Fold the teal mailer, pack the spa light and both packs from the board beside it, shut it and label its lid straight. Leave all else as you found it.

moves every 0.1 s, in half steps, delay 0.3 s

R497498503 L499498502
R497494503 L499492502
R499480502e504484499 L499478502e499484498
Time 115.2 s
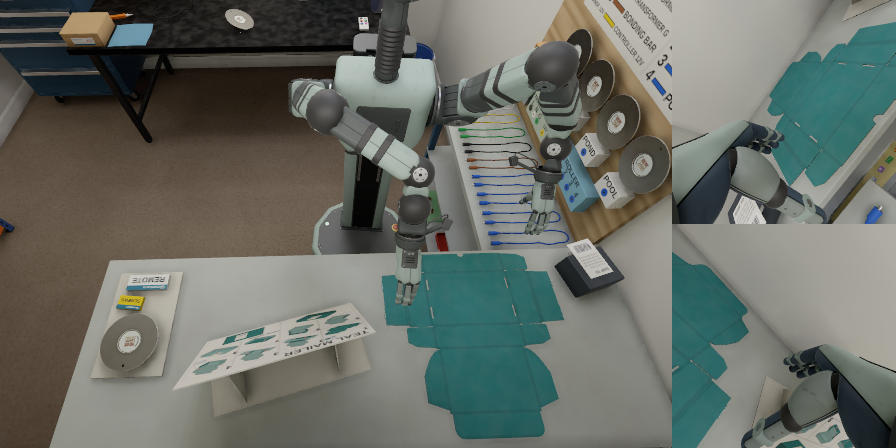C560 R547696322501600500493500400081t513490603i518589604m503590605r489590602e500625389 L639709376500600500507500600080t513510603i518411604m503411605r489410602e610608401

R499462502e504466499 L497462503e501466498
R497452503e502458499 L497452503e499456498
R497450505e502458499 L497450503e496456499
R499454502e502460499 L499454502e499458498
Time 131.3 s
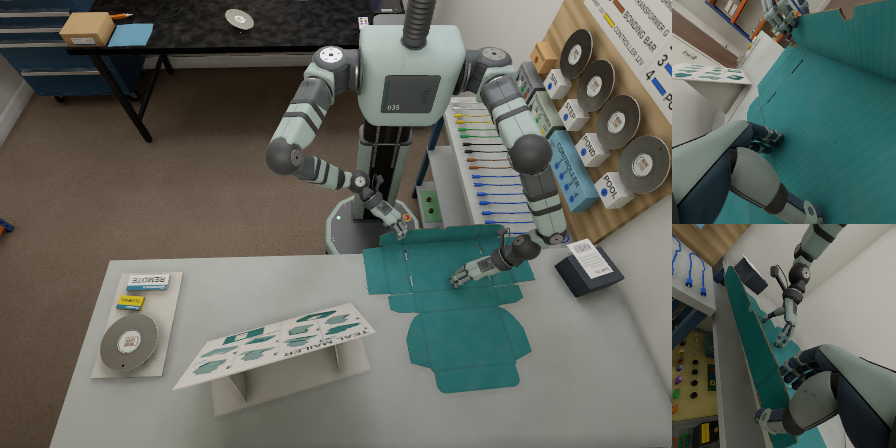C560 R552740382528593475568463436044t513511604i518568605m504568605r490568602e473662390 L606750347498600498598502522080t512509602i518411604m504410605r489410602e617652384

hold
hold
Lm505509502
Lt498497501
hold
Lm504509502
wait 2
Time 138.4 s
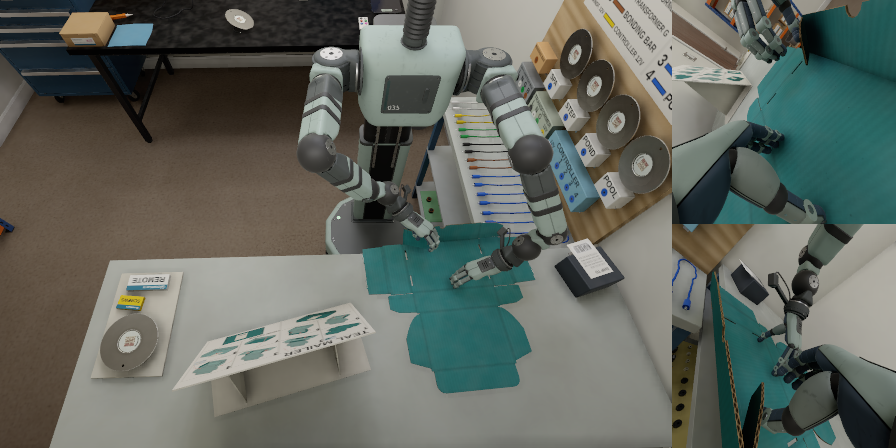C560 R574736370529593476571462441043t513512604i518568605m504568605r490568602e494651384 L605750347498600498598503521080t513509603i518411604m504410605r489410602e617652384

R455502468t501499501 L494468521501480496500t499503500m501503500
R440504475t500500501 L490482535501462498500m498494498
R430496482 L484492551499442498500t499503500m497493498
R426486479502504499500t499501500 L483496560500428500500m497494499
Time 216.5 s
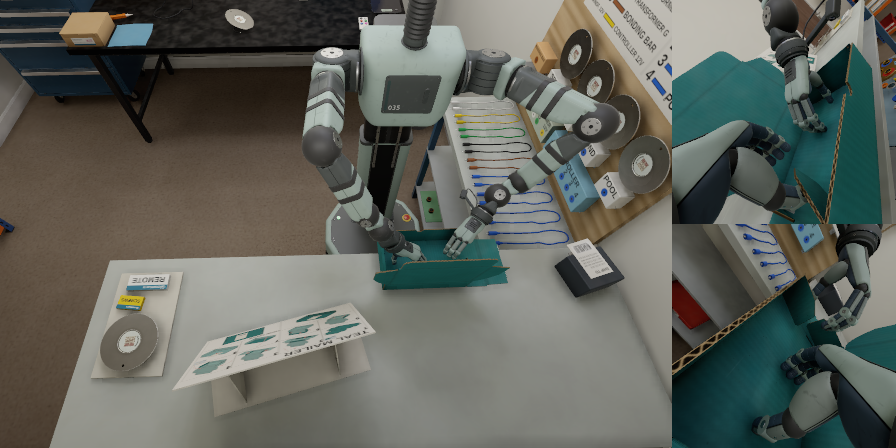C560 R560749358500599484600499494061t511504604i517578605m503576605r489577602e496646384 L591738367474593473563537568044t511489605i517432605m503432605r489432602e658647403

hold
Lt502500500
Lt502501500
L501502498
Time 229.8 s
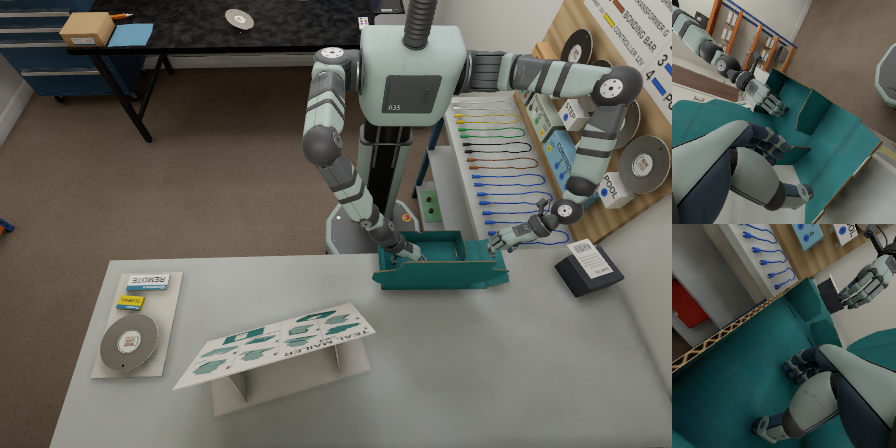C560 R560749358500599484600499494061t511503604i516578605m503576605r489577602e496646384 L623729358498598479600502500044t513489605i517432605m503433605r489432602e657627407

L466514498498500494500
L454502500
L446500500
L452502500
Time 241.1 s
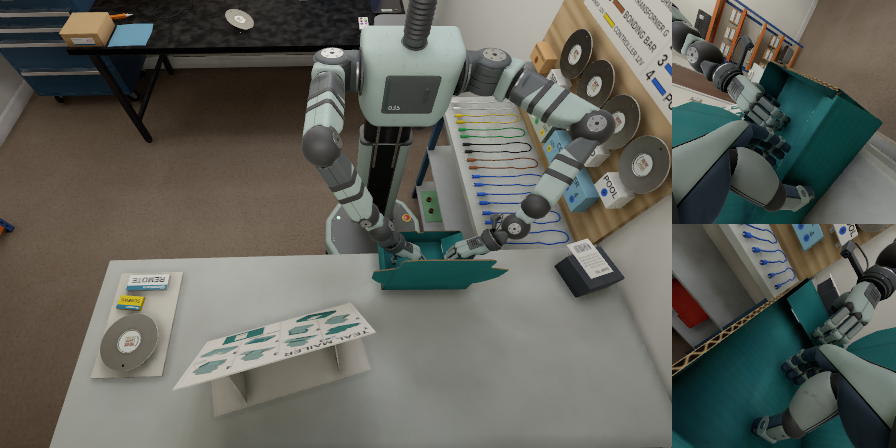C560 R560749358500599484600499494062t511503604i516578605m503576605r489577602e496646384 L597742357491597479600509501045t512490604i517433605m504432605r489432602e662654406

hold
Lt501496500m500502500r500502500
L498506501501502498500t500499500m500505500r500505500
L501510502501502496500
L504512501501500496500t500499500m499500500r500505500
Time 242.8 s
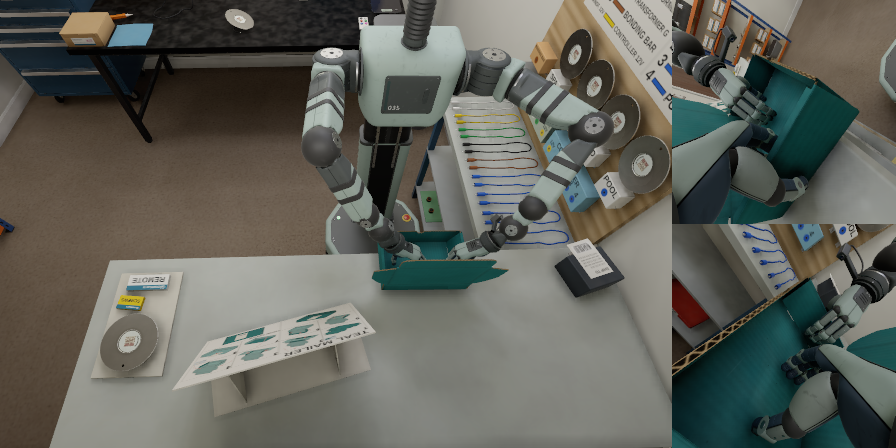C560 R560749358500599484600499494061t511503604i516578605m503576605r489577602e496646384 L600746357500598479600500501029t513480604i517438605m503438605r489441602e660653404

L502500499t500495499m500504500
Lt500494499i500507499m500505499
Lt501493498i500507498
Lt501492498i500508498m500505498
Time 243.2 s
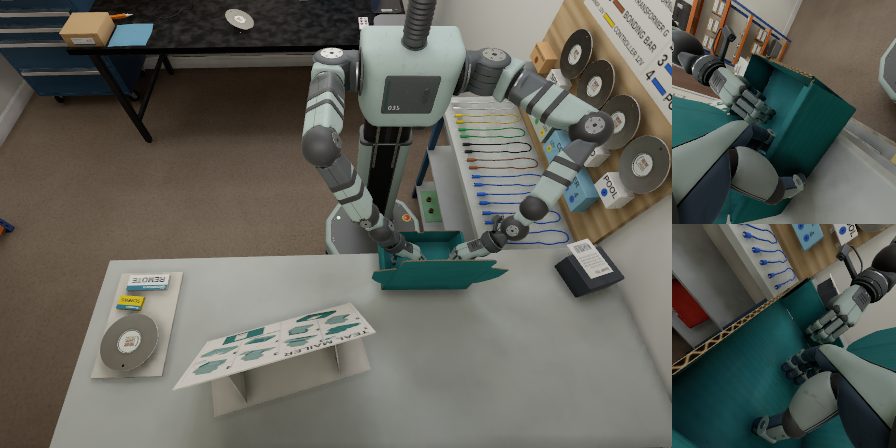C560 R560749358500599484600499494061t511503604i516578605m503576605r489577602e496646384 L601747357500598479600500501022t513476603i518441605m503441605r489443602e660653405

Lt501491497i500509498m500506498
Lt501490497
L500500500501500502500t501489497i499510498r500501500
L500500500501500504500t501488496i499511497m501506498
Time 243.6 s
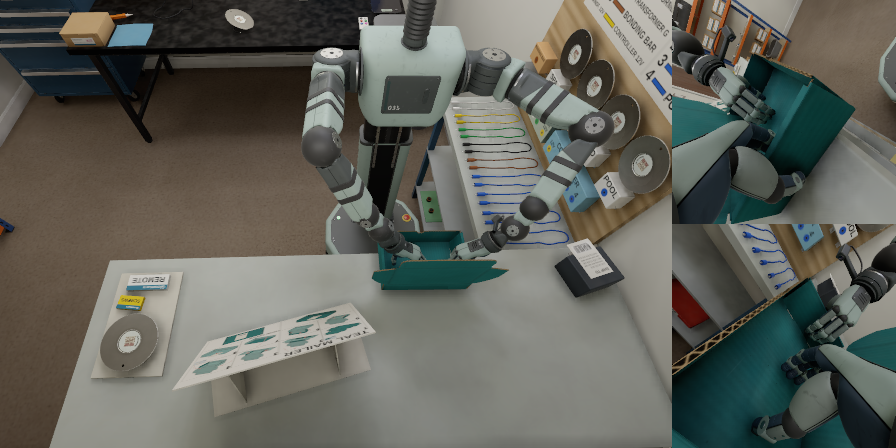C560 R560749358500599484600499494061t511503604i516578605m503576605r489577602e496646384 L601747357500598479600500501019t513474603i518443605m503443605r489444602e660653405

L502498499500500506500t501486496m501507498
L502498499499500509500t501485495i500512497r500502500
L502498499500498508500t501484495m500508498
L500498500500498508500t502484494i499514496
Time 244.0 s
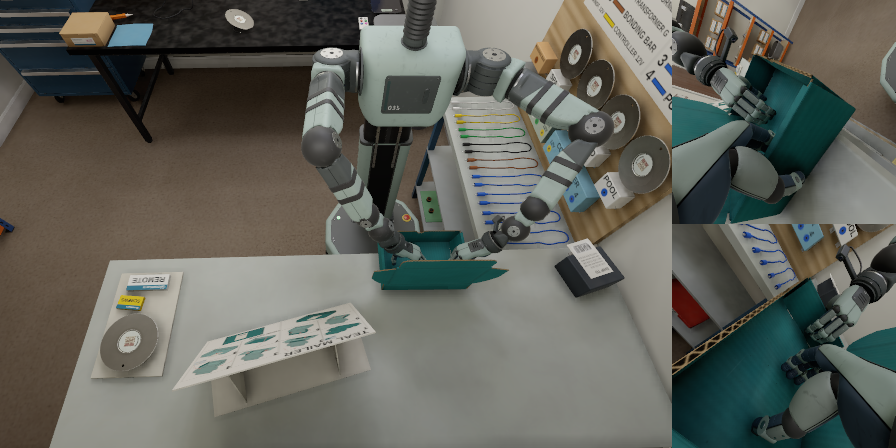C560 R560749358500599484600499494061t511503604i516578605m503576605r489577602e496646384 L601747357498598480600502501018t513474603i517443605m503444605r489444602e661654405

L500498500500500506500t502483494m500509497r501503499
L500498500500500506500t502482493i499514495m500509497r501503499
Lt502481493r500503499
Lt503480492i500514495m500509497
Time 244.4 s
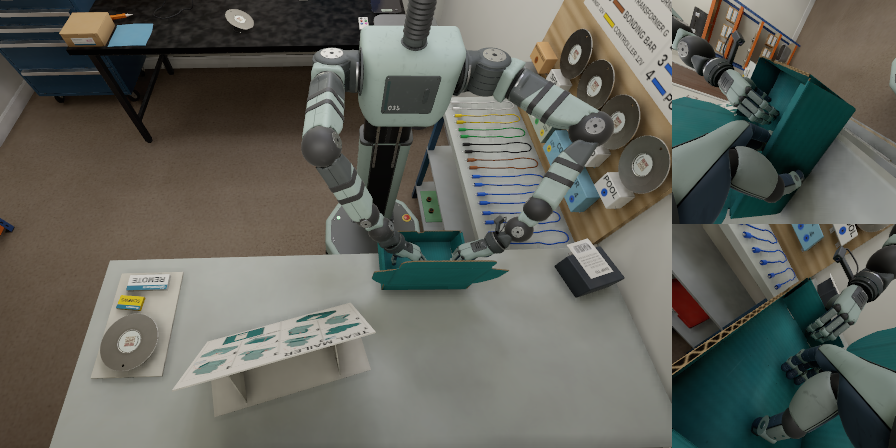C560 R560749358500599484600499494061t511503604i516578605m503576605r489577602e496646384 L601747357492598479600508501014t513472603i518445605m504445605r489445602e662655406

Lt503479492r500503499
Lt503478491i500514496m500509497
Lt503478490i499513495r500503500
Lt503477489i499513495m501508496r500501500
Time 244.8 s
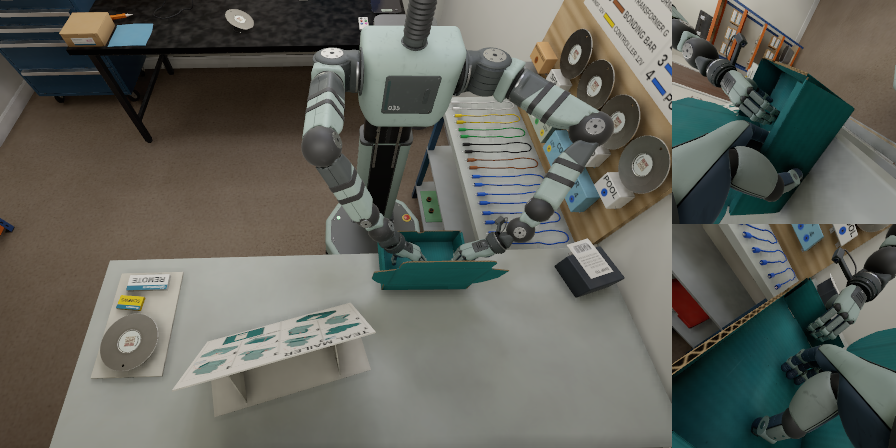C560 R560749358500599484600499494062t511503604i516578605m503576605r489577602e496646384 L602747357490597480599510502010t513470603i517448604m503448605r489447601e663656407

Lt504476489i499513495m501508497r500501500
Lr500502500
L492498500499502502500
L494498500499502504500t504476488
L494498500500500506500
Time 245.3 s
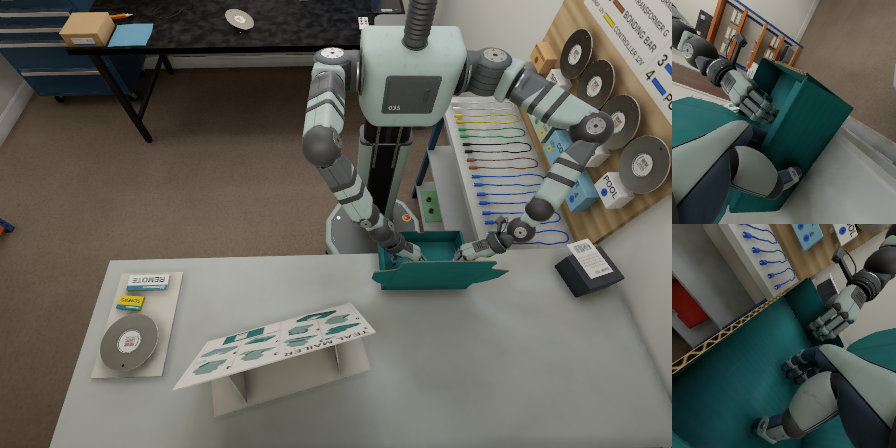C560 R560749358500599484600499494062t511502604i516577605m503576605r489577602e496646384 L602747357490597480599510502004t513468603i517452604m504451604r490449601e663656407

L494498500500500508500r500503499
L494498500499500511500
L494498500499500511500
L494496500
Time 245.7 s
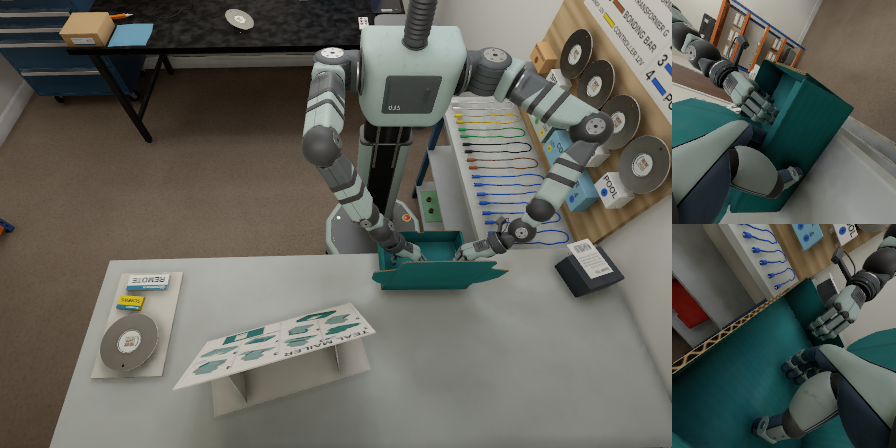C560 R560749358500599484600499494062t511502604i516577605m503576605r489577602e496646384 L602747357488597479599513501004t513469603i517452604m504452605r489450601e663656408

L494496500500500506500
hold
hold
L490500501500502485500t502481492i500509496m500506497
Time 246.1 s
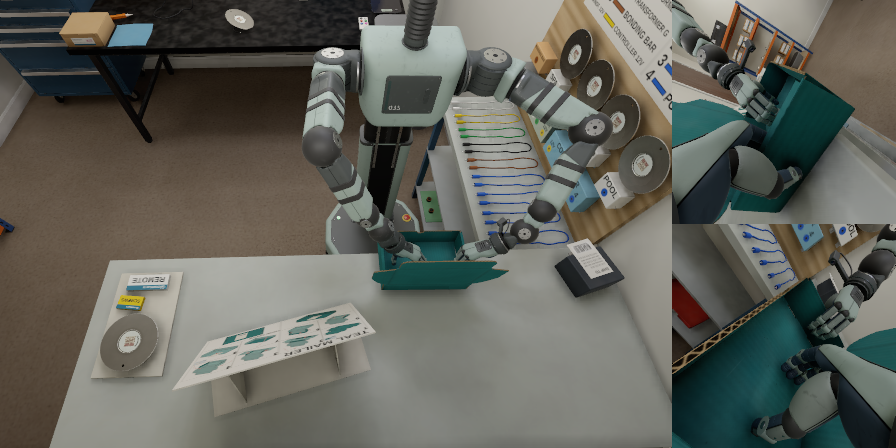C560 R560749358500599484600499494062t511502604i516577605m503576605r489577602e496646384 L602746357482596479598519501004t513469603i517452604m504451605r489450602e664658409

L487502500499502471500t501493498i500503499m500502499r500501500
L487504500500500466500t500501500i500499500m500499500r500499500e478478475
L490506501501500468500e477484474
L494508500501500477500t500500499i500499500m500498500r500498500
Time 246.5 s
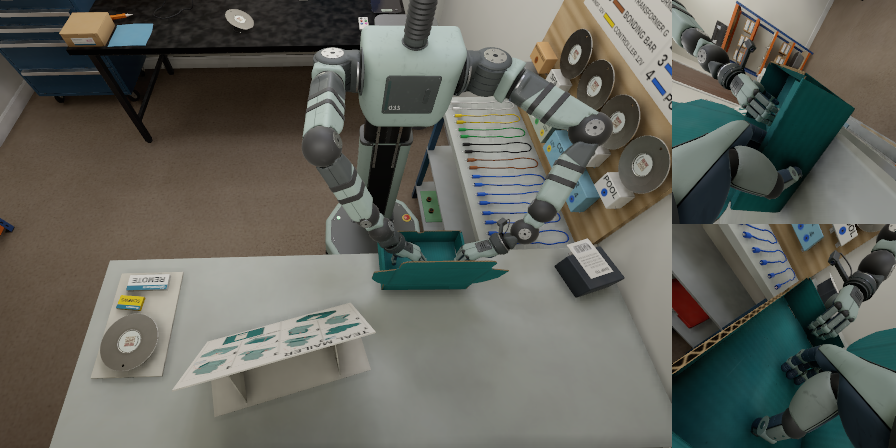C560 R560749358500599484600499494062t511502604i516577605m503576605r489577602e496646384 L602747357484597479599516501004t513468603i517452604m504451605r489450601e663657408

L496508499502500485500t500499499i500499500m500498500r500498500
L496506501501500491500t500501499i500497500m500496500r500496500
L496504501500500494500t500506500i500492500m500493500r500493500
L498502501500500494500t500511501i500489501m500490501r500490501
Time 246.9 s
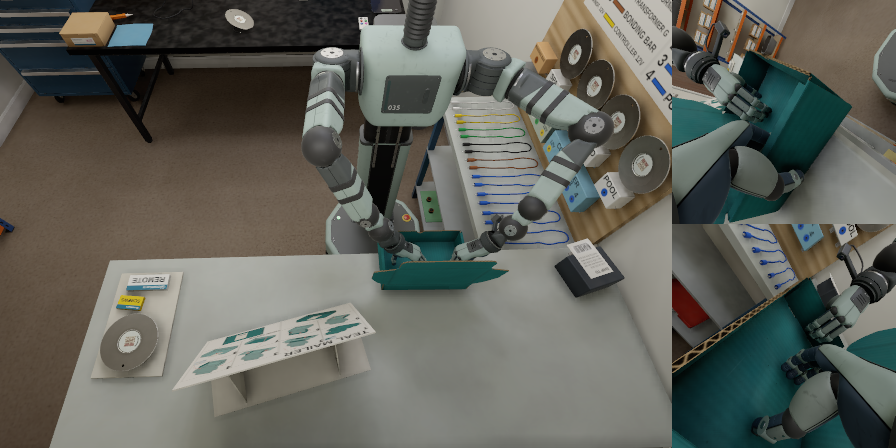C560 R560749358500599484600499494062t511503604i516578605m503576605r489577602e496646384 L601747357504598479600496501008t513472604i517451605m504451605r489449601e659653403

Lt500511501
L498500501499500498500t500506501m500495500r500496500
Li500496500
Li500496500
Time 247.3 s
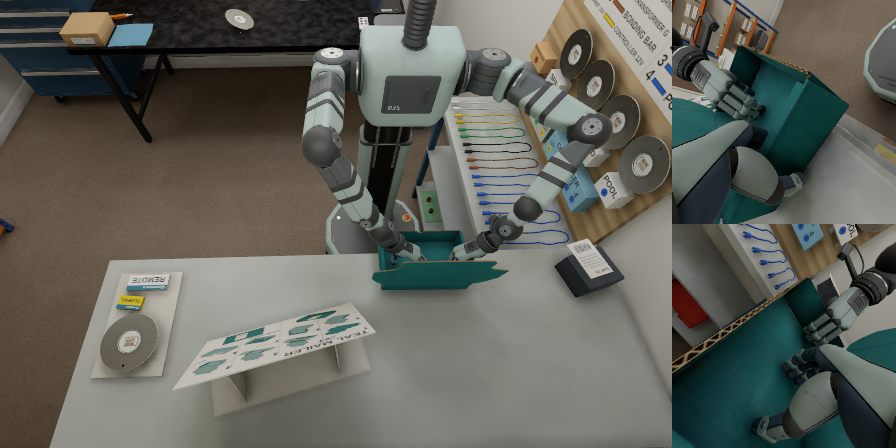C560 R560749358500599484600499494062t511503604i516578605m503576605r489577602e496646384 L601749357511597480599489501016t513475603i517447605m504445605r489444601e657652402

Li500495500
L498498501502500501500t500497500i500499500m500501500r500501500
L500482513509500514500t500495499i500501500r500502500
L500460521516500524500t501486497i500507499m500503499
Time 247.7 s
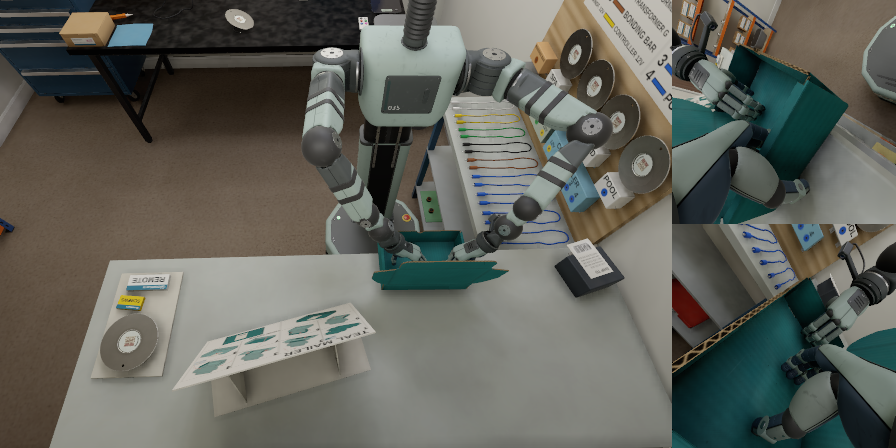C560 R560749358500599484600499494062t511503604i516578605m503576605r489577602e496646384 L601748357512597479599488501031t512483604i517440605m504439605r489439602e657652402

L502440520515500523500t502477493i500513497m500506498
L504432511508498512500t500502501i500499501m500500501
L514446504504500505500t499509502i500496501m500499501
L521464502t499514503
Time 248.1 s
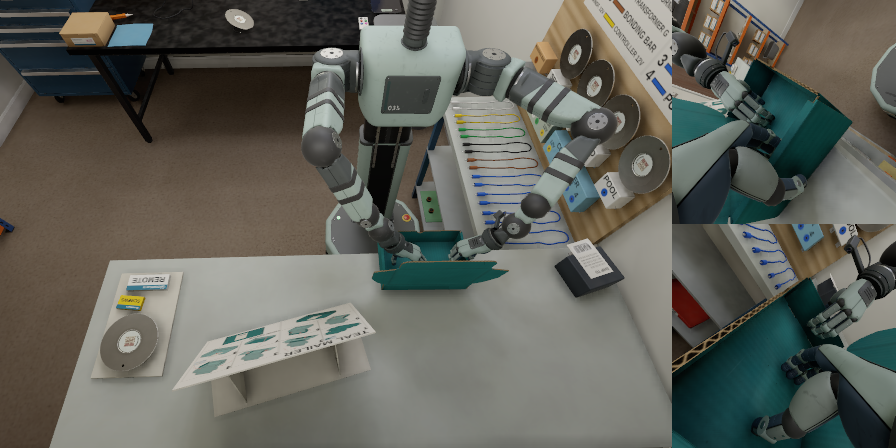C560 R560749358500599484600499494062t511503604i516578605m503576605r489577602e496646384 L601743360500599487600500501020t513475603i517443604m504441604r489440602e660651405

L517490501t500507501
L506510500t500502500
L501524498t500499500
L498528499
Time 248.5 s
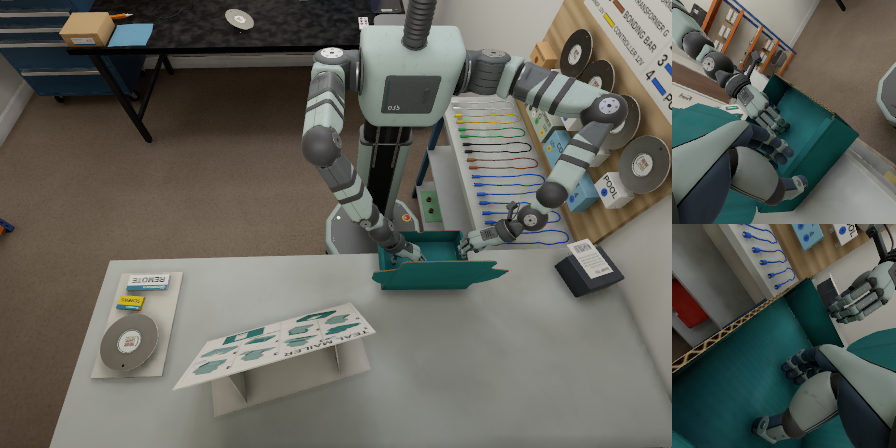C560 R560749358500599484600499494062t511503604i516578605m503576605r489577602e496646384 L605732362496599490600504501026t512480604i517441605m504441605r489440602e665645410

L500528500
L502522501e501516498
L504510501i501502500m500502500
Li501503500
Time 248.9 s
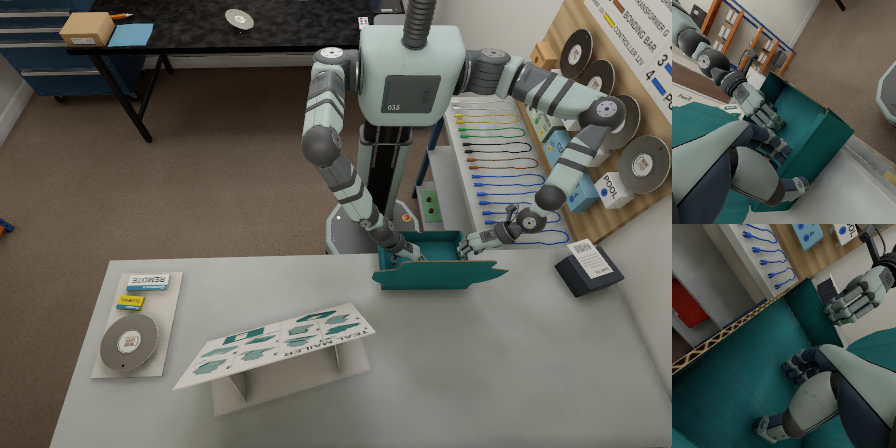C560 R560749358500599484600499494061t510503604i516578605m503576605r489577602e496646384 L605736361496599490600504500028t513481604i517439605m504439605r489440602e664647409

Lm500503500r501502500
hold
Li500504500m500504500r501503500
hold
L502502499i499504500r500503500
L498490501m499504499
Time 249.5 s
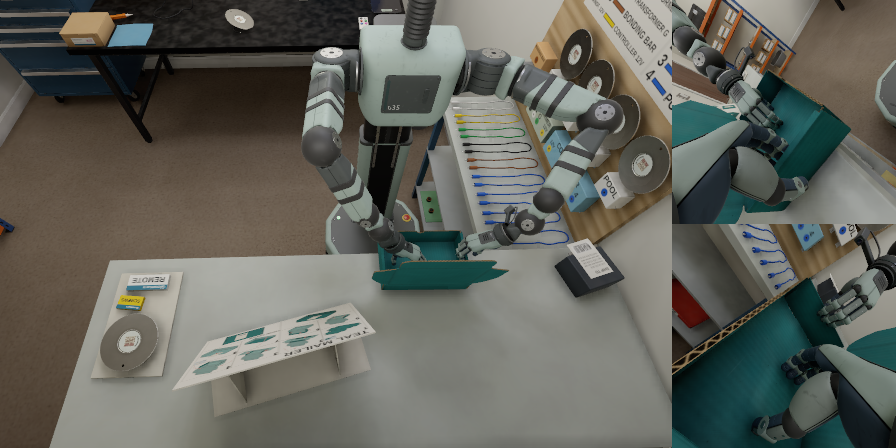C560 R560749358500599484600499494061t511503604i516578605m503576605r489577602e497646384 L605738361496599489600504500028t513480604i518439606m504439606r489439602e664649409

L496478499i499504499r500503500
L504476501m500504498
L516484499i500503499r500499500
L515506500m500500499
L506522500i500501500
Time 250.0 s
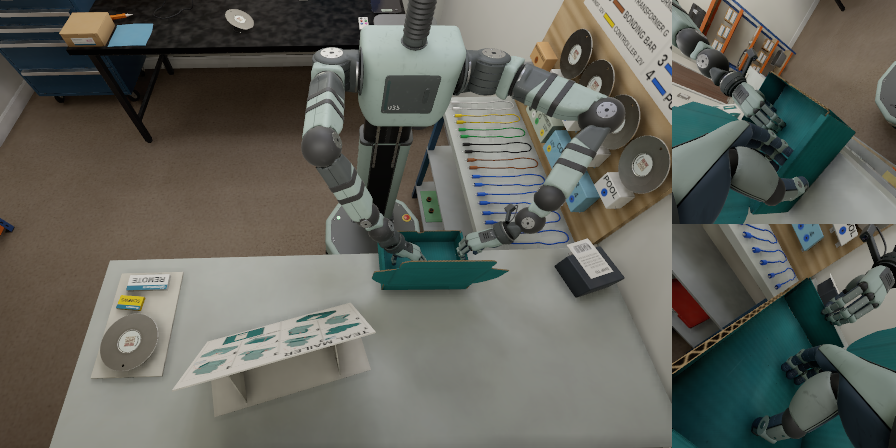C560 R560749358500599484600499494062t511503604i516578605m503576605r489577602e496646384 L604735361496599490600504501025t513480605i517442606m503442606r490442602e664648409

L504528501m500498501
L506532500
L506532500
Li500500501m500498501
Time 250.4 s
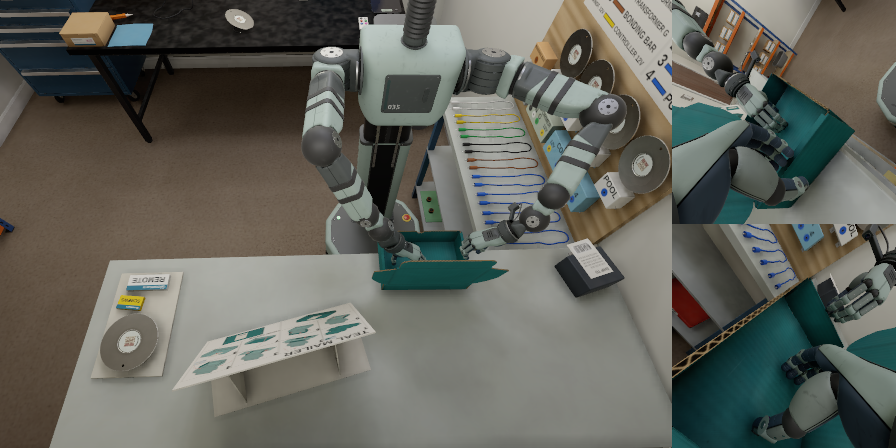C560 R560749358500599483600499494061t510503604i516578605m503576605r489577602e497646384 L606734361495599489600505500025t513480605i517442605m503443604r490441602e665647411

Li500499501m500497501
Lm501496501
Li500498501m501496502
Lm501495502
L509528501i500497502m500495502
L507518502
L504504501i500497502
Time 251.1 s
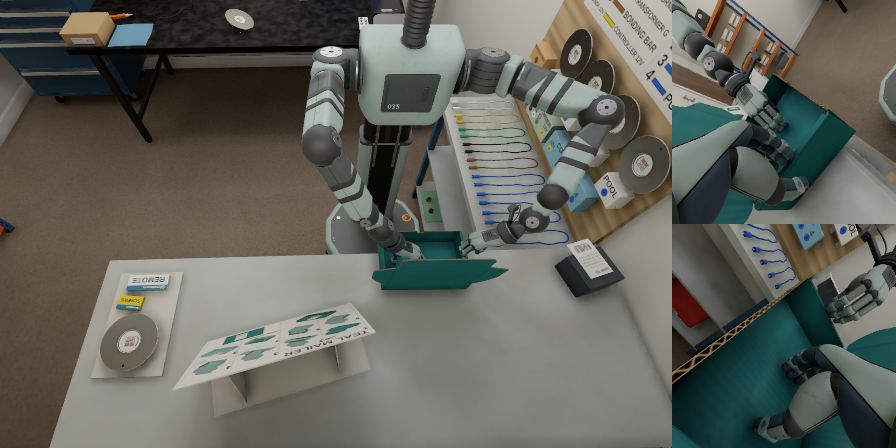C560 R560749358500599483600499494061t510504604i516578604m503576605r489577602e497647384 L606734361494599489600506500024t513480605i518443604m504443604r490441602e665647410

L498488501i500497501m500496502
L492472500
L488458502i500500499m500501500
L488456502i500501499m500503499
